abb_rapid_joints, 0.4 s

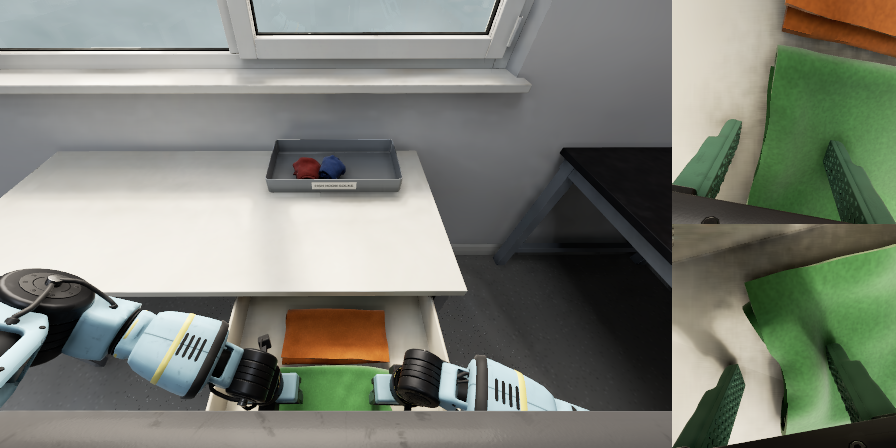R joints 38 35 -72 108 32 -74 68, 270 -120 649, 0 13 -99, 1 99 13, 64. L joints 81 29 -125 108 -137 51 -78, 272 121 651, -1 -12 -99, 0 -99 12, 65. Torso joints 462. Base. Head 0 48. Camera 157 0 1378, 67 0 -74, 0 -100 0
T_ROB_R: MoveAbsJ [38.2,35.1,-71.8,107.8,31.7,-73.9,67.8], vmax, fine, tool0;
T_ROB_R: g_MoveTo 64.2;
T_ROB_L: MoveAbsJ [80.8,29.0,-125.2,107.7,-137.4,51.0,-78.3], vmax, fine, tool0;
T_ROB_L: g_MoveTo 64.7;
Set_torso [462.1];
Set_base [0.0,0.0,0.0];
Set_head [0.0,48.0];

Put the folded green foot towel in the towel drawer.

T_ROB_R: MoveAbsJ [38.6,35.8,-71.6,109.7,31.7,-76.4,68.5], vmax, fine, tool0;
T_ROB_R: g_MoveTo 65.9;
T_ROB_L: MoveAbsJ [82.1,29.8,-125.3,109.7,-136.7,52.9,-78.2], vmax, fine, tool0;
T_ROB_L: g_MoveTo 66.4;
Set_head [0.0,47.9];
